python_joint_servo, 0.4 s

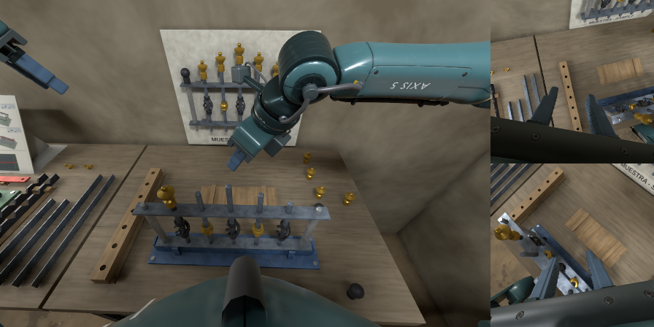R joints 106 31 -90 118 -90 67 36, 404 8 307, 27 38 -88, 82 -57 0, 42. L joints 123 70 -94 93 -76 91 -1, 487 375 424, 39 -19 -90, -45 -89 -1, 44. Torso joints 431. Base. Head 0 43. Camera 112 0 564, 73 0 -69, 0 -100 0
right.servo_j([1.851, 0.535, -1.574, 2.064, -1.571, 1.178, 0.625])
right.gripper.move(0.042)
left.servo_j([2.149, 1.214, -1.640, 1.615, -1.335, 1.586, -0.019])
left.gripper.move(0.044)
torso.move(0.431)
base.move(0.000, 0.000, 0.000)
head.move(-0.002, 0.755)

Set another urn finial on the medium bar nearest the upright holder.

right.servo_j([1.735, 0.739, -1.662, 2.028, -1.651, 1.096, 0.427])
left.servo_j([2.151, 1.212, -1.639, 1.613, -1.335, 1.588, -0.019])
